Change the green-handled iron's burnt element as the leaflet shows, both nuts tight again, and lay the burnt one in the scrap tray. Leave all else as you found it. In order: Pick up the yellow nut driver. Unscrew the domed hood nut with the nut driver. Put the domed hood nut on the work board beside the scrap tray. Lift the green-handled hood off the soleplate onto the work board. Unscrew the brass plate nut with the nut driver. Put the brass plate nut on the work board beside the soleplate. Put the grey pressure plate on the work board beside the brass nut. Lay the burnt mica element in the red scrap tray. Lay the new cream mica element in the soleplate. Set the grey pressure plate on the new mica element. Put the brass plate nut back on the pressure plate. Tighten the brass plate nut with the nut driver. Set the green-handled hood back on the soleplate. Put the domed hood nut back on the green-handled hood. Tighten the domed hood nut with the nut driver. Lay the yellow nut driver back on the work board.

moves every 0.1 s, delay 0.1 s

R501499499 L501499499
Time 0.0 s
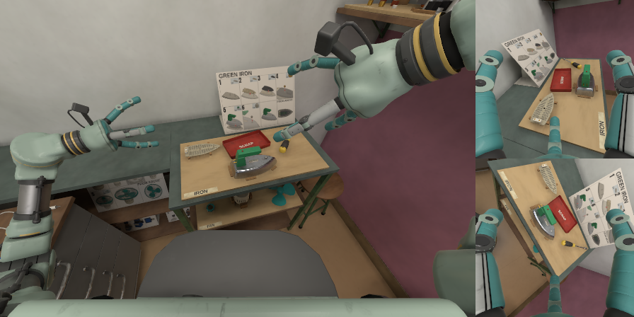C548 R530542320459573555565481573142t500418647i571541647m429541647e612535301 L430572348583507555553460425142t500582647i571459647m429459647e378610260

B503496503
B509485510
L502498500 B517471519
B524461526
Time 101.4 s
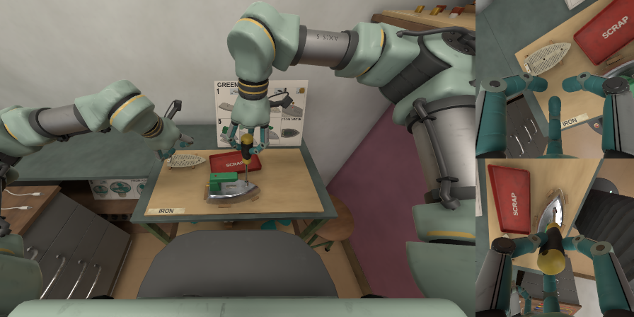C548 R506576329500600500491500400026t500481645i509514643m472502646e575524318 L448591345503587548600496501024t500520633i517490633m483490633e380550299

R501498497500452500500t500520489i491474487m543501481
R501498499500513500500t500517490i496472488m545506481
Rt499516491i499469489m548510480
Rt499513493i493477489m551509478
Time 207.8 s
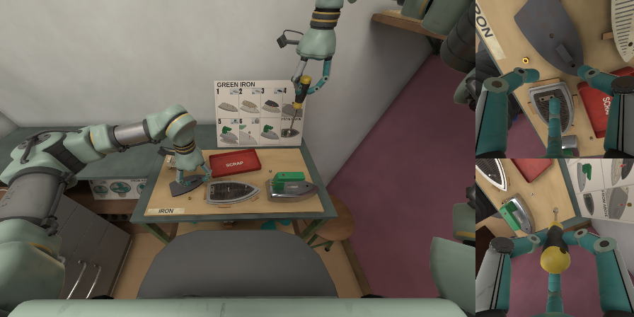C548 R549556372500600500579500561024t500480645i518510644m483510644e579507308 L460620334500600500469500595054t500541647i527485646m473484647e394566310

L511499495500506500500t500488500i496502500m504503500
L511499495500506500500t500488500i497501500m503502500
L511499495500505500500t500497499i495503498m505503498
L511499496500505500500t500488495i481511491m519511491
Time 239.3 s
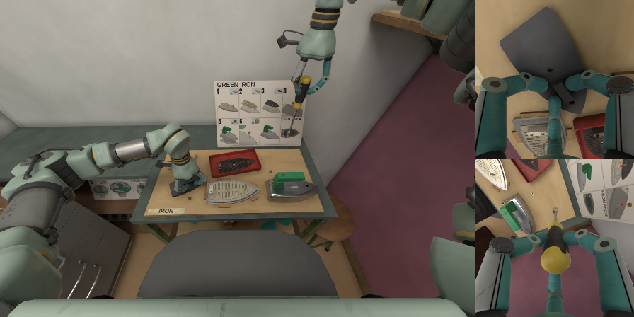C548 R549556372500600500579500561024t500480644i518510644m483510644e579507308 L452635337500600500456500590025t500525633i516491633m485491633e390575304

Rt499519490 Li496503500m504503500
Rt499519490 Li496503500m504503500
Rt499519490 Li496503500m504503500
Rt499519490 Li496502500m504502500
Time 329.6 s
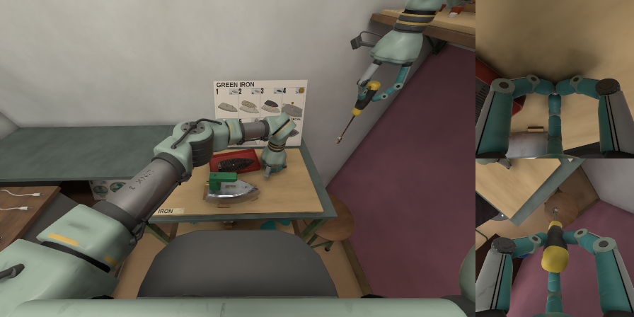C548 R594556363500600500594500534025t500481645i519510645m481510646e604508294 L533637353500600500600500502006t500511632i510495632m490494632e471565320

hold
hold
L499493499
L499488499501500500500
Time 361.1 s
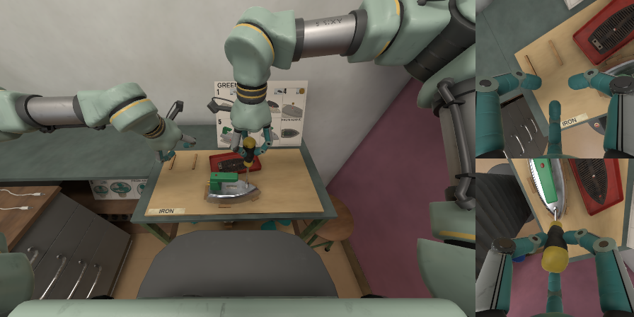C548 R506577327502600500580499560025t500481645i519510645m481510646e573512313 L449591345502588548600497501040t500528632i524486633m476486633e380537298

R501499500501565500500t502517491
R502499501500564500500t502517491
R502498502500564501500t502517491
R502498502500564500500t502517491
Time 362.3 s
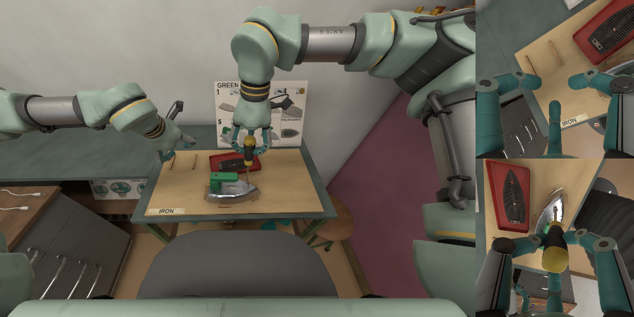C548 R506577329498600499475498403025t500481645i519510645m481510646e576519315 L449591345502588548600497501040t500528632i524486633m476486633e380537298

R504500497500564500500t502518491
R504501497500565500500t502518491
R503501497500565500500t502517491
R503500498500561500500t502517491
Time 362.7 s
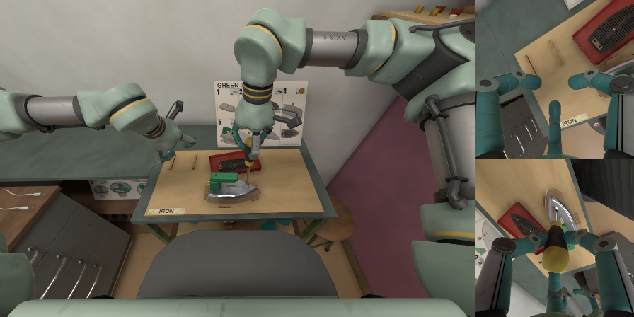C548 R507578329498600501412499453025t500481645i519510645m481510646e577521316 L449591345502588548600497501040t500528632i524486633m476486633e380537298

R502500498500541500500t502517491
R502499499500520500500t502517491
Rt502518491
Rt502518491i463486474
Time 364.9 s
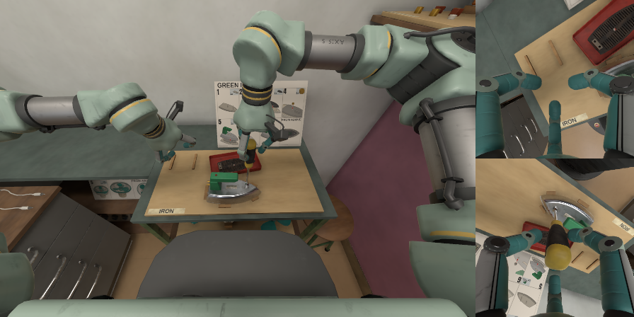C548 R507578328499600501400499498041t500471647i525514646m475514646e577524317 L449591345502588548600497501040t500528632i524486633m476486633e380537298

R498499499499477499500
R499499499500456500500
R500499499500441500500
R501499498500437500500
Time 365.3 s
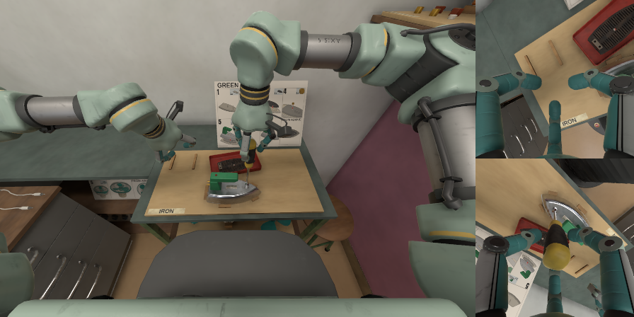C548 R506578329500600500404500473042t500471647i525514646m475514646e576522317 L449591345502588548600497501040t500528632i524486633m476486633e380537298

R501499498500436500500
R501498498500435500500
R501499499500435500500
R501499499500435500500
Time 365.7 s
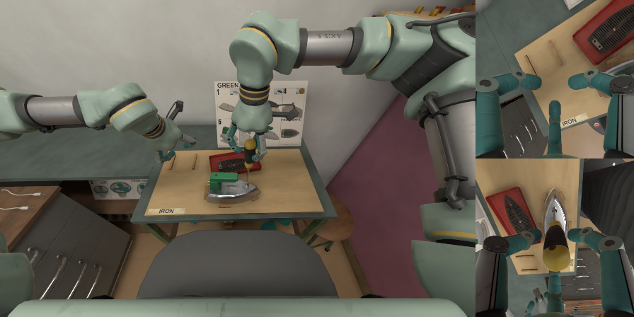C548 R506578328500600500454500411042t500471647i525514646m475514646e576519316 L449591345502588548600497501040t500528632i524486633m476486633e380537298

R501499499500436501500
R501498499500436501500
R501499498500436501500
R502499499501436500500
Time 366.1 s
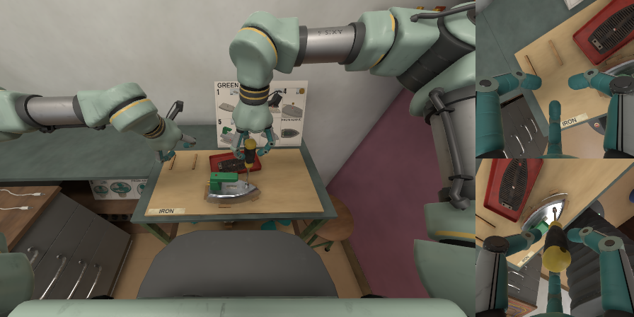C548 R506578328500600499534499406042t500471647i525514646m475514646e575517315 L449591345502588548600497501040t500528632i524486633m476486633e380537298

R501499499501436500500
R501498499500435500500
R501499498500435500500
R501499499500436500500
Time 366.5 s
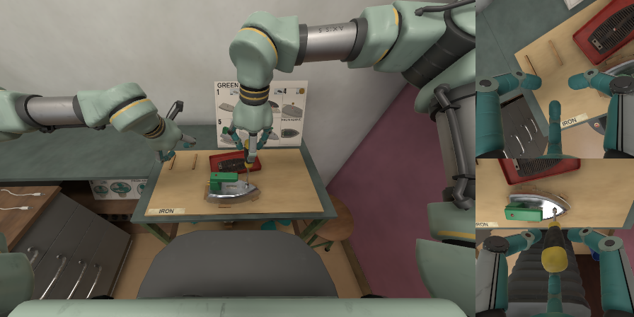C548 R506578328500600500592500461042t500471647i525514646m475514646e575515314 L449591345502588548600497501040t500528632i524486633m476486633e380537298

R501499499500436501500
R501498499500436500500
R501499499500436500500
R501499498500435500500
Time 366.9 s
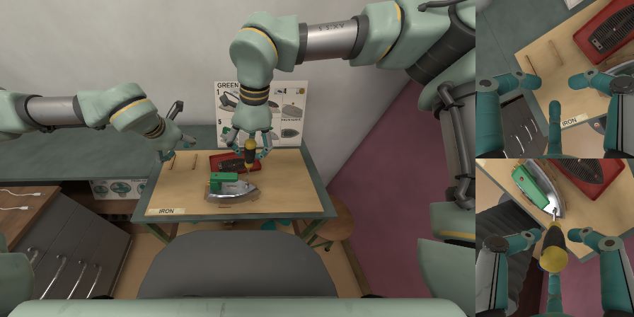C548 R506578328500600500591500541042t500471647i525514646m475514646e575513313 L449591345502588548600497501040t500528632i524486633m476486633e380537298

R501499498500435500500
R501498498500436500500t500504500i497499500m503498500
R501499499500436500500t500505500i492495500m504498500
R501499499500439500500t500505500m504498500
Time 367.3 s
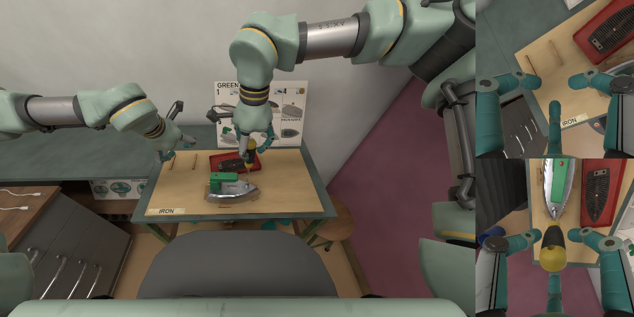C548 R506578328500600500532500595041t500471647i525514646m475514646e575512313 L449591345502588548600497501040t500528632i524486633m476486633e380537298

R501499499500458500500t500505500i496498500m504498500
Rt500505500i497499500m504498500
Rt500501500i499500500m501499500
Rt500511495i484490492m516491492
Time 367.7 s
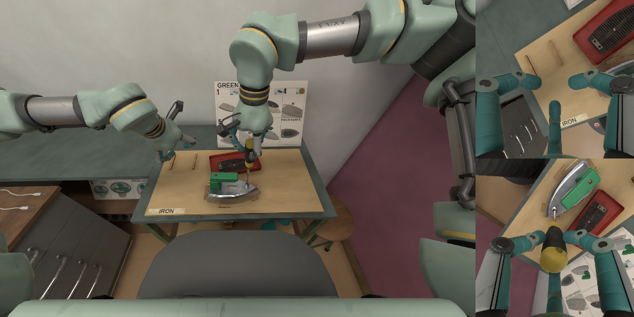C548 R506578328500600500475500597030t500477647i519511647m479512647e574511312 L449591345502588548600497501040t500528632i524486633m476486633e380537298

Rt500522488i471483480m529483481
R501499499500504500500t500525486i469482477m531482478
R501499499500523501500t500518491i476487485m524487486
R501498499500544501500t500515493i480489488m522489488
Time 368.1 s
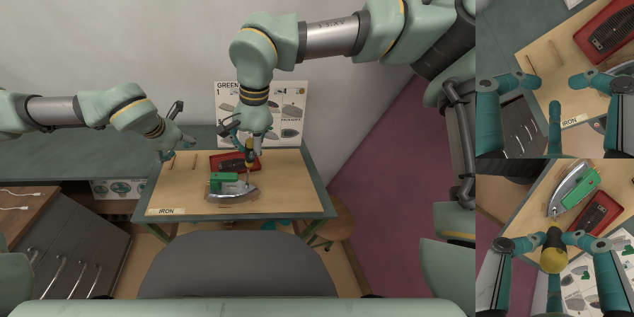C548 R506578328500600500476500597025t500479646i516509645m480510646e574511312 L449591345502588548600497501040t500528632i524486633m476486633e380537298

R501498499500559500500t500516492i479488487m523489487
R501498499500564500500t500519490i475486484m526487484
R501498498500565500500t500522488i472485481m529485481
R501498498500565500500t500524486i469483477m532483477
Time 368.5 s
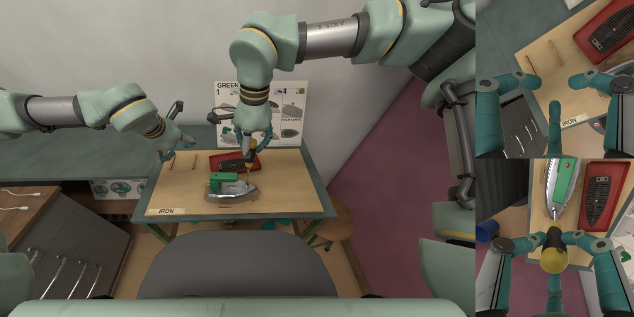C548 R506578329500600500540500592025t500479646i517509645m480511646e575512313 L449591345502588548600497501040t500528632i524486633m476486633e380537298

R501498498500565500500m532483478
R501498499500565500500
R501498499500565500500i468483476m533483477
R501498499500565500500
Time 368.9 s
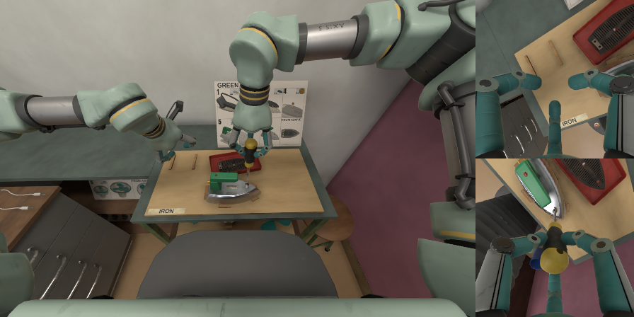C548 R506578328500600500595500532025t500480645i517509645m481511646e575513313 L449591345502588548600497501040t500528632i524486633m476486633e380537298

R501498498501565500500
R501498498501565500500t500524486m533482476
R501498498500565500500
R501499499500565500500
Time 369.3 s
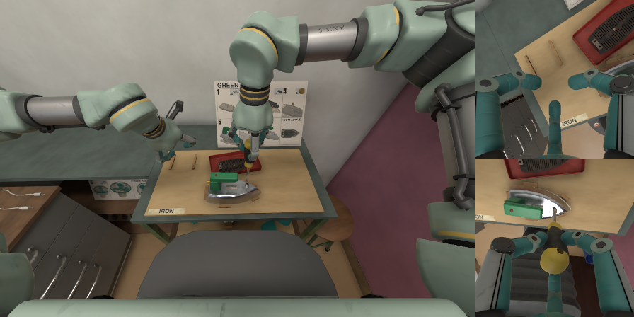C548 R507578328500600500588500452024t500480645i516509645m481511646e575515314 L449591345502588548600497501040t500528632i524486633m476486633e380537298

R501499499500565500500
R501498499500565500500
R501498499500565500500
R501498499500565500500i467482475m534482476
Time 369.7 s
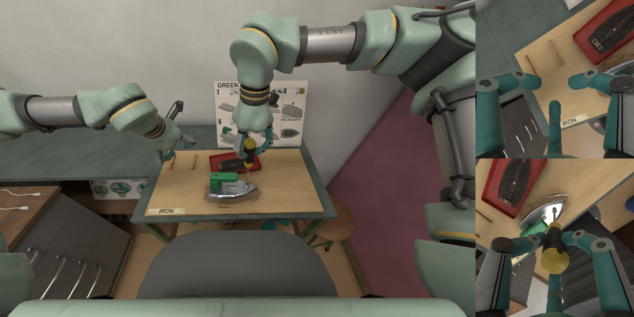C548 R507578328500600500524500403024t500480645i516509645m481511646e576517315 L449591345502588548600497501040t500528632i524486633m476486633e380537298

R500499498500565500500
R500499498501565500500
R501498498500565500500
R501498499500564500500t500519490i474486483m527486483
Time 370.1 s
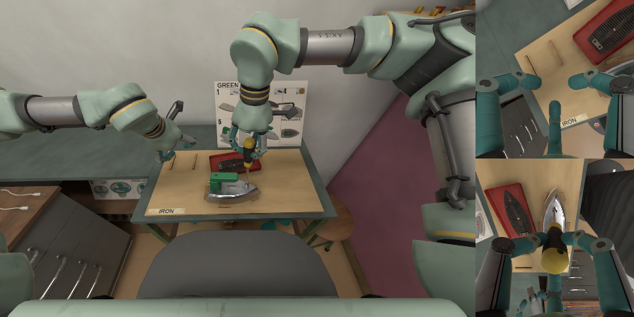C548 R506578328500600500444500417024t500480645i516509645m481511646e576519316 L449591345502588548600497501040t500528632i524486633m476486633e380537298

R501498499500565500500t500507498i490495496m510495496e499513505
R501498499500561500500t500499500i501500500m499500500
R501499498500542500500t500498500i501501500m498501500
R501499499500520500500t500497500i502501500m498501500
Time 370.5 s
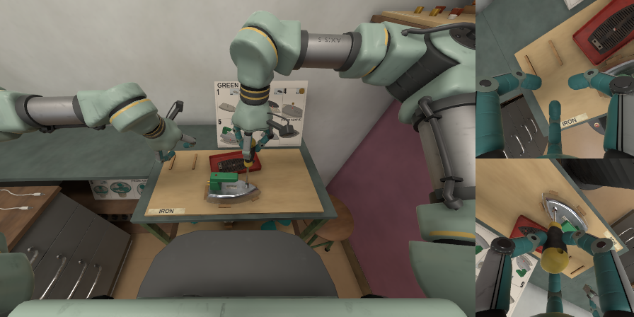C548 R506578328500600500401500484027t500479646i518510646m479512646e576523317 L449591345502588548600497501040t500528632i524486633m476486633e380537298

Rt500497500i503502500m497502500
Rt500495500i506504500m496503500
Ri506504500m497502500
Rt500497500m499501500
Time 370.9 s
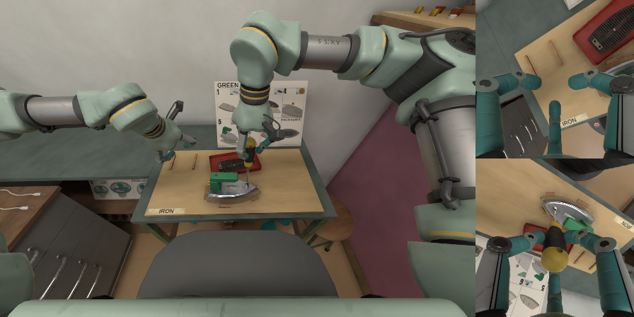C548 R506578329500600500400500502035t500475646i521512646m476514646e576524318 L449591345502588548600497501040t500528632i524486633m476486633e380537298

hold
R502499498500498499500t500499501
R502499498500481499500t500499501
R501499498500459500500
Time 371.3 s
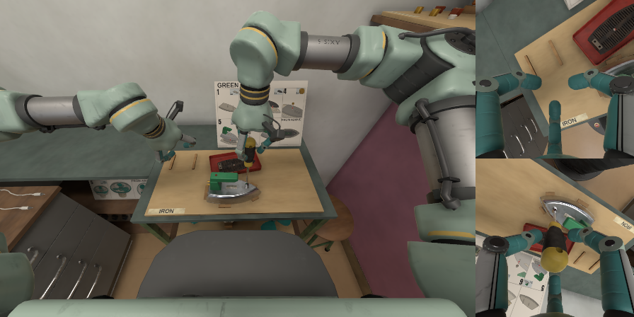C548 R507578328500600500400500501042t500472646i525515646m475515646e576524317 L449591345502588548600497501040t500528632i524486633m476486633e380537298

R501499499500443500500
R501499499500437500500
R501499499500436500500
R501499499500435501500
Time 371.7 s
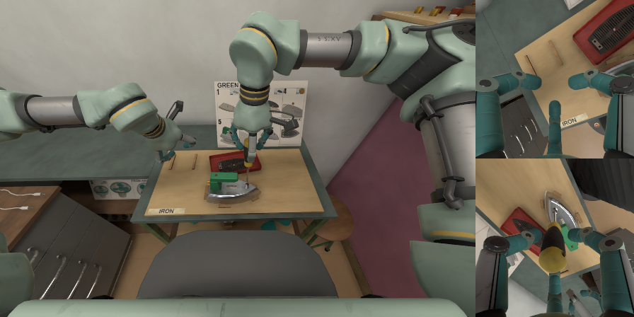C548 R507578328501600500418501443042t500471647i526515646m475515646e576521317 L449591345502588548600497501040t500528632i524486633m476486633e380537298

R501499499500435501500
R501499498500435500500
R501498498500435500500
R501498498500435500500
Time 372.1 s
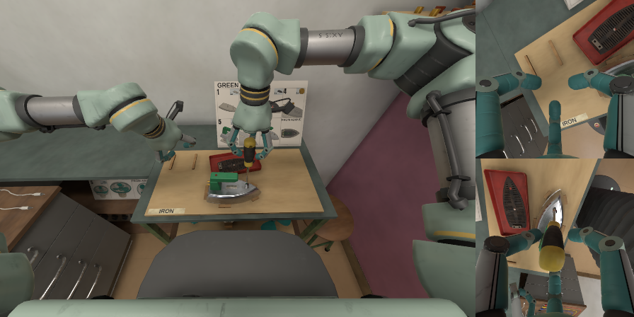C548 R507579328500600500487500401042t500471647i526515646m475515646e576518315 L449591345502588548600497501040t500528632i524486633m476486633e380537298

R501499499500436500500
R501499499500436500500
R501499499500435500500
R501498499500435500500
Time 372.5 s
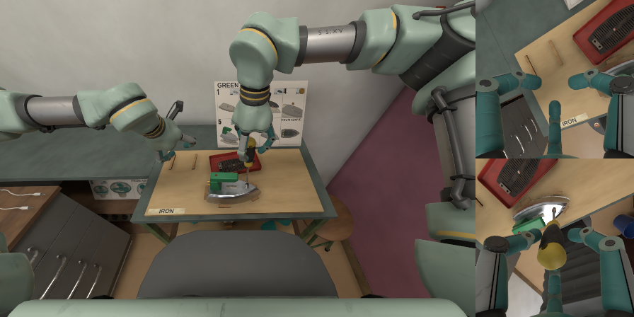C548 R507579328501600500564500423042t500471647i526515646m475515646e575516314 L449591345502588548600497501040t500528632i524486633m476486633e380537298

R501499499500435500500
R501499499500436500500
R501499499500435500500
R501499498499435500500
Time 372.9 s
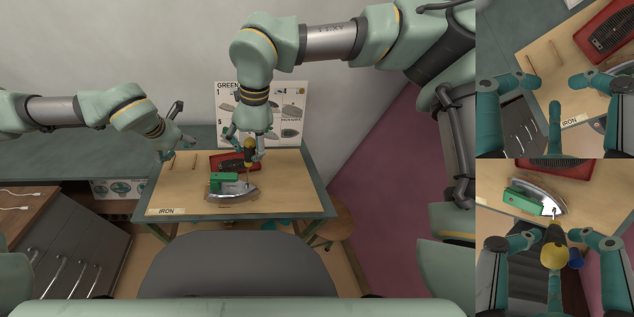C548 R507578328501600500600499495042t500471647i526515646m475515646e575514314 L449591345502588548600497501040t500528632i524486633m476486633e380537298

R501499498499435500500
R501499499499436501500
R501499499500436501500
R501499499500435500500t500503500i499499501m501499501
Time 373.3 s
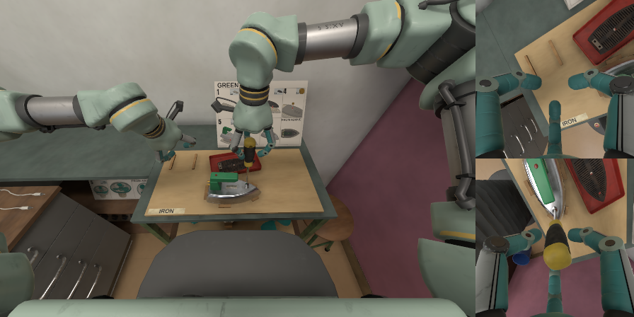C548 R507578328501600500571500570042t500471647i526515646m475515646e575512313 L449591345502588548600497501040t500528632i524486633m476486633e380537298

R501498498500435500500t500511500i491495501m509495501
R501498499500437500500t500512500i490494500m510494500
R501499499500454500500t500504499i493496499m506496499
R501500499500476500500t500509495i486492492m514492492
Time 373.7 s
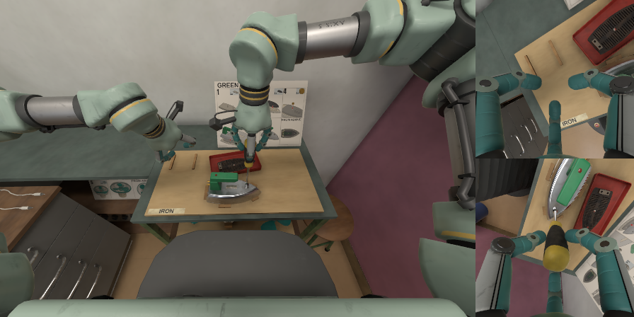C548 R507578328500600500497500600029t500479647i521512648m480512648e575511312 L449591345502588548600497501040t500528632i524486633m476486633e380537298

R501501499t500521487i472484480m528485480
R501502499t500531480i462479469m538480469
Ri463480470
Rt500529482
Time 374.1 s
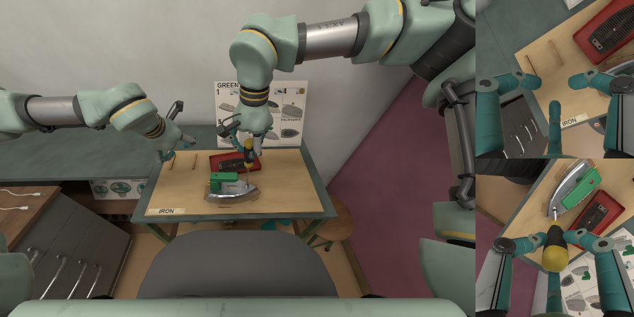C548 R507579328500600500476500597025t500481645i519510646m481509646e574511313 L449591345502588548600497501040t500528632i524486633m476486633e380537298

Rt500528483
hold
hold
R502500499500523500500
R502500498500546500500
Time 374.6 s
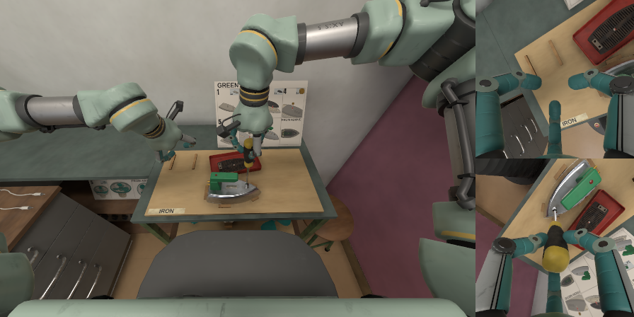C548 R507579329500600500477500597025t500482645i519510646m481510646e574511313 L449591345502588548600497501040t500528632i524486633m476486633e380537298

R501500498500562500500
R501500498500565500500
R501500499500566500500
R501500499500566500500
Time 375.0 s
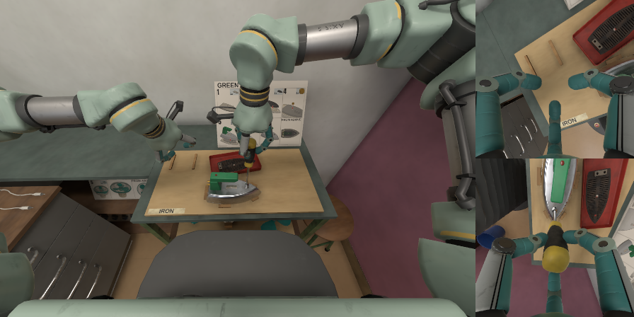C548 R507579328500600500549500587025t500482645i519510646m481510646e575512313 L449591345502588548600497501040t500528632i524486633m476486633e380537298

R501500499500566500500
R501500498500566500500
R501500498500566500500
R501500498500566500500
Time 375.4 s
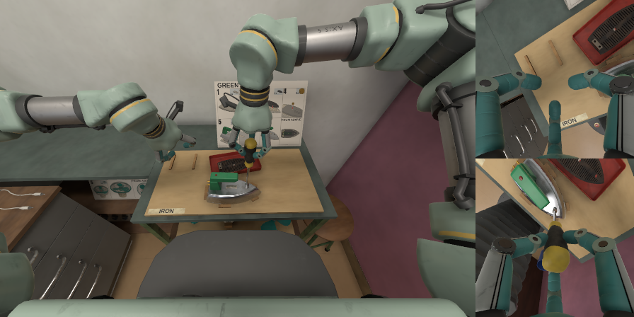C548 R507579328500600500598500522025t500482645i519510646m482510645e575514314 L449591345502588548600497501040t500528632i524486633m476486633e380537298

R501500499500566500500
R501500499500566500500
R501500499500565500500i462481470m537481471
R501500499500565500500
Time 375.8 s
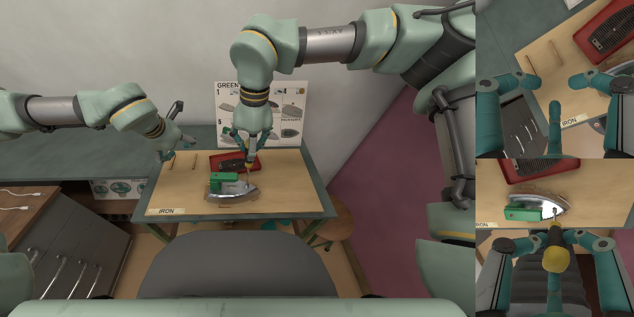C548 R507579329500600500582500442025t500482645i520510646m482510645e575516314 L449591345502588548600497501040t500528632i524486633m476486633e380537298

R501500498500565500500
R501500498501565499500
R501500499500565499500
R501500499500565500500
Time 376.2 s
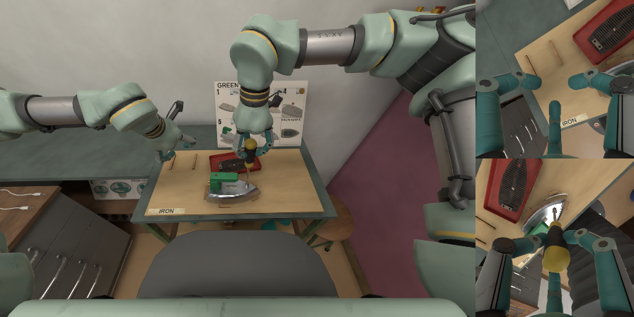C548 R507579328500600500513500401025t500482645i519510646m482510645e576518315 L449591345502588548600497501040t500528632i524486633m476486633e380537298

R501500499500565500500
R502500498501565500500
R501500498500565500500
R501500499500565500500
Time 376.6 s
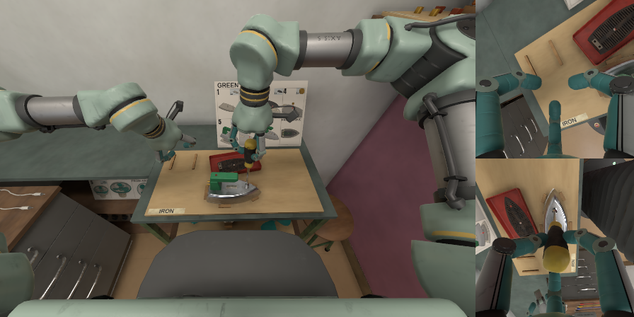C548 R507579328500600500435500424025t500482645i519510646m482510645e576520316 L449591345502588548600497501040t500528632i524486633m476486633e380537298

R501500499500565500500
R501500499500561500500
R501500498500542500500
R501500498500520500500
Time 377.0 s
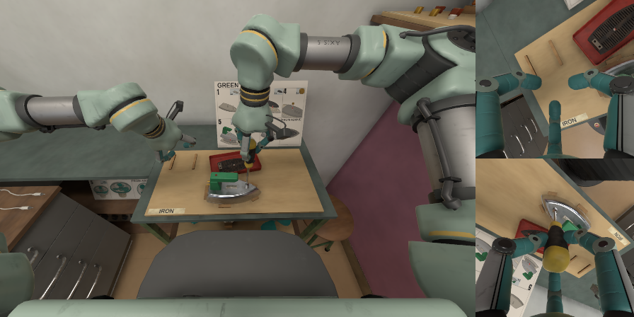C548 R507579328500600500400500493025t500482645i520510646m482510645e576523317 L449591345502588548600497501040t500528632i524486633m476486633e380537298

hold
hold
R501500499500500499500
hold
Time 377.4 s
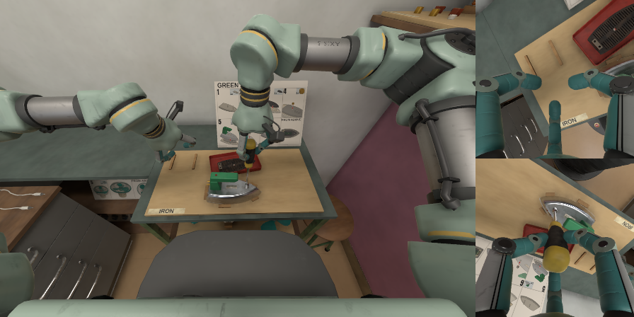C548 R507579328500600500400500503025t500482645i520510646m482510645e576524318 L449591345502588548600497501040t500528632i524486633m476486633e380537298

hold
Rt500521488i469485479m530485480
Rt500508497i488494495m511495495
Rt500499500i501500500m499500500
Rt500498500i501501500m498501500
Rt500497500i502501500m498501500
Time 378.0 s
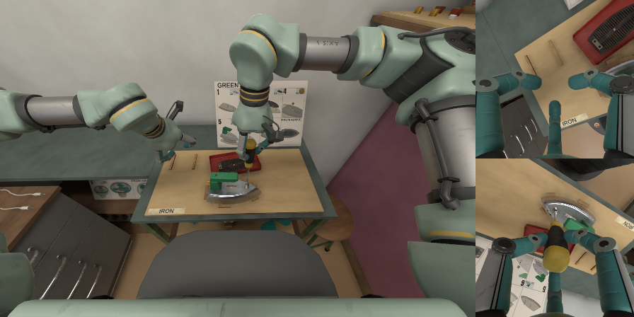C548 R507579329501600500400501503027t500481645i521511646m481511646e576524318 L449591345502588548600497501040t500528632i524486633m476486633e380537298

Rt500496500i503502500m497502500
Rt500493501i504503500m496503500
hold
Rt500496501i501502500
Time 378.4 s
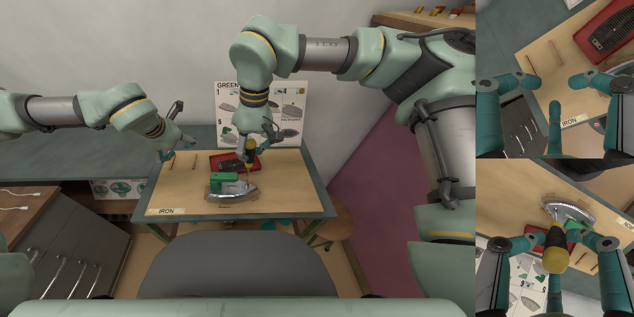C548 R507579328501600500400501503036t500475645i524513646m477513646e576524317 L449591345502588548600497501040t500528632i524486633m476486633e380537298

Ri500501500
Rt500499500
R501497499500500501500t500499500
R501496499500496501500
R501496499500477501500
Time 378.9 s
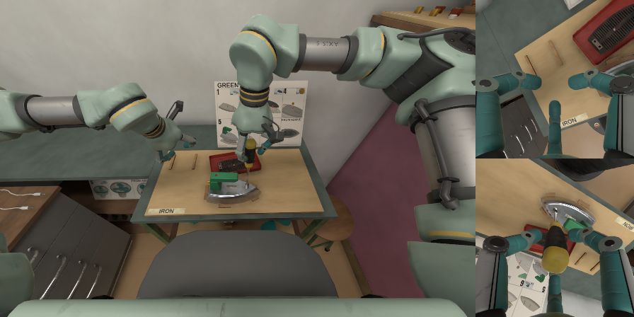C548 R507579328500600500400500502042t500471646i525515646m475514646e576524318 L449591345502588548600497501040t500528632i524486633m476486633e380537298

R501498499500455500500
R501499499500441500500
R500499498500436500500
R501499498500435500500
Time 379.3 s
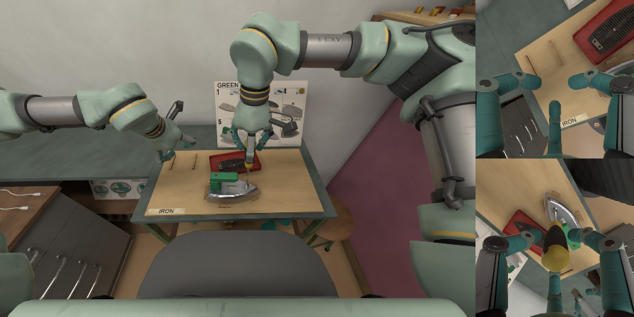C548 R507579329500600500414500449042t500471646i525515646m475514646e576522317 L449591345502588548600497501040t500528632i524486633m476486633e380537298

R501498499500435501500
R501499499500435501500
R501499499500435501500
R501499498501435500500
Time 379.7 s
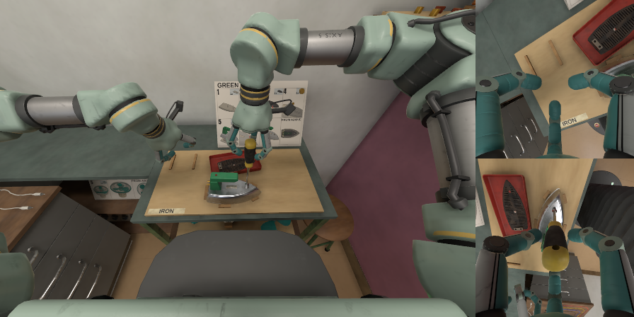C548 R507579329500600499480499402042t500471646i525515646m475514646e576519316 L449591345502588548600497501040t500528632i524486633m476486633e380537298

R501498499501435500500
R501499498500435500500
R501499499500435500500
R501499499500435500500
